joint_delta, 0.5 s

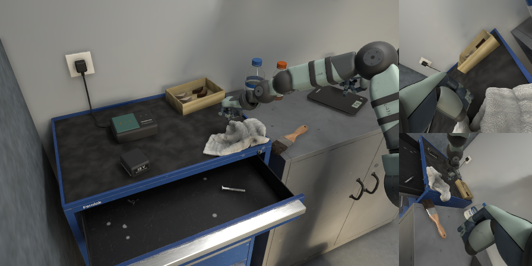R joints 148 26 71 125 51 -2 -14, 428 -5 281, 15 9 -98, 85 49 18, 0, tips 18 37 68, 15 40 105, 5 36 62, -8 34 56. L joints 137 -15 -30 95 -14 -1 29, 628 319 181, 17 8 -98, -90 -39 -18, 0, tips 18 -37 67, 15 -39 104, 5 -36 63, -8 -34 56. Torso joints 701. Camera -87 864 806, 68 -41 -61, -51 -86 0

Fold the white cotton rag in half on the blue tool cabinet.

R500499500500500501501500t500501499i500500500m500500500r500500500 L469544574508583542479500t500499500i500499500m500500500r500500500
